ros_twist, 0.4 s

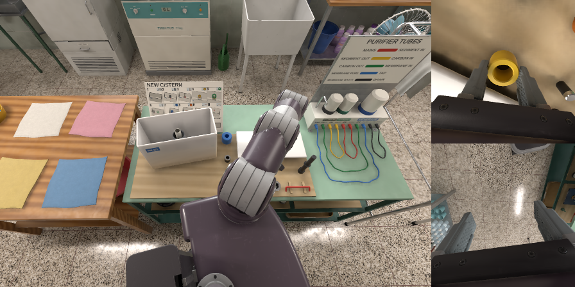R 294 -307 486, 0 0 -100, 0 100 0, 94. L 303 432 51, 0 0 -100, -99 -15 0, 46. Base. Head 76 60. Camera -42 66 1029, 12 49 -86, 97 -24 0

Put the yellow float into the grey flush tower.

right_twist: {linear: {x: 0.001, y: 0.001, z: 0.000}, angular: {x: 0.00, y: 0.00, z: 0.00}}
right_gripper: {position: 0.094}
left_twist: {linear: {x: -0.005, y: 0.004, z: 0.060}, angular: {x: 0.00, y: 0.00, z: 0.00}}
left_gripper: {position: 0.037}
cmd_vel: {linear: {x: 0.000, y: 0.000}, angular: {z: 0.000}}
head: {pan: 0.00, tilt: 0.00}
